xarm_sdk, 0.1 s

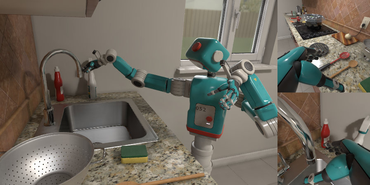R 243 -614 410, 70 -36 -62, -46 -89 0, 63, tips 10 -8 81, 14 69 82, 3 70 83, -8 70 80, -19 68 68. L 359 59 417, 46 -69 -56, -82 -57 4, 63, tips 10 8 81, 14 -69 82, 3 -70 83, -8 -70 80, -19 -69 68. Camera 951 111 612, -83 -46 -31, -49 87 2
right.set_servo_cartesian([243.2, -613.7, 409.7, -179.8, -51.7, -27.7])
right.set_gripper_position(850)
right.move_thumb(9.8, -7.5, 80.9)
right.move_index(14.1, 68.8, 82.3)
right.move_middle(2.8, 69.6, 82.8)
right.move_ring(-7.8, 69.8, 80.0)
right.move_little(-18.6, 68.0, 68.0)
left.set_servo_cartesian([358.7, 58.7, 417.4, 176.3, -55.9, -52.0])
left.set_gripper_position(850)
left.move_thumb(9.9, 7.6, 81.3)
left.move_index(13.9, -69.4, 82.1)
left.move_middle(2.6, -69.7, 82.7)
left.move_ring(-8.3, -70.2, 80.2)
left.move_little(-18.6, -68.6, 67.6)

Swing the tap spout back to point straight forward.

right.set_servo_cartesian([273.6, -612.7, 410.9, -180.0, -52.1, -27.5])
right.move_index(13.4, 69.2, 81.6)
right.move_middle(2.8, 69.7, 82.8)
right.move_ring(-7.8, 69.9, 80.0)
right.move_little(-18.7, 68.7, 67.2)
left.set_servo_cartesian([358.9, 58.7, 417.4, 176.3, -56.0, -52.0])
